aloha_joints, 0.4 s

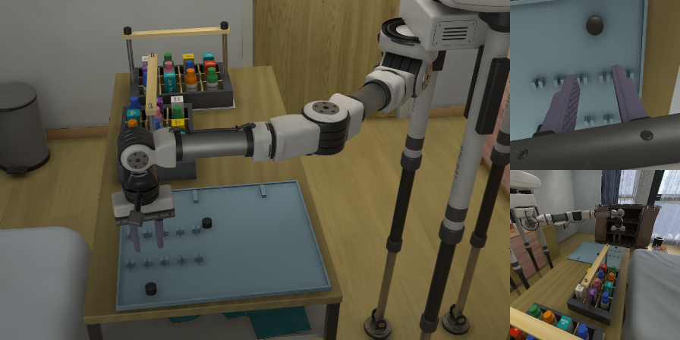R joints -52 93 88 46 -91 -94 88, 843 330 108, 0 -1 -100, 99 14 0, 34. Torso joints 626. Base. Camera 747 1297 959, -10 -81 -58, -99 12 0
[-0.906, 1.628, 1.538, 0.806, -1.596, -1.636, 1.530, 0.31, 0.626, 0.000, 0.000, 0.000]

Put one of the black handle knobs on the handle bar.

[-0.857, 1.553, 1.547, 0.632, -1.540, -1.570, 1.647, 0.31, 0.626, 0.000, 0.000, 0.000]
